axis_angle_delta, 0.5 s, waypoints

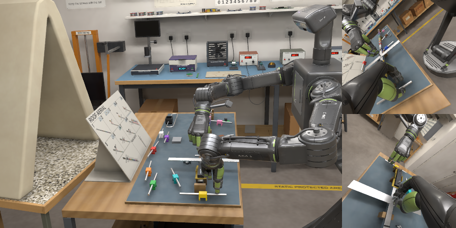R 470 135 101, 0 1 -100, 17 99 1, 4, tips 15 37 124, 24 53 126, 6 58 126, -10 43 56, -22 42 51. L 412 342 59, 0 0 -100, 0 100 0, 18, tips 15 -30 125, 24 -63 125, 6 -64 126, -10 -40 66, -22 -39 60. Base. Camera 378 1431 683, 15 -94 -31, -99 -14 -5

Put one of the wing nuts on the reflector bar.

right position: -0.1 0.4 -0.2; rotation: -0.34 0.47 0.81 0.2; gripper: 0.0; thumb: 0.3 1.1 -0.3; index: -0.2 -0.6 -0.2; middle: 0.0 -0.7 -0.3; ring: 0.0 -0.1 0.0; little: 0.1 -0.1 0.1
left position: 0.0 0.0 0.0; gripper: 1.8; thumb: 0.0 -0.1 -0.1; index: 0.0 0.0 0.0; middle: 0.0 0.0 -0.1; ring: 0.0 0.0 0.0; little: 0.0 0.0 0.0
base: 0.0 0.0 0.0
